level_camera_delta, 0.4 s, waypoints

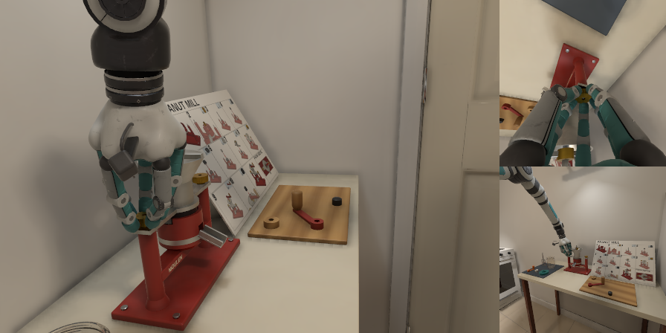R -145 166 423, -13 97 22, -68 -26 69, 22, tips 0 -16 149, 19 -3 154, 11 18 154, -10 18 154, -19 -2 153. Base. Camera 320, -2 27 96, 100 6 0

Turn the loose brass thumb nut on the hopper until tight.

R497499503495573505485t500532478i482501492m489481490r510480490l518500493 B500500500
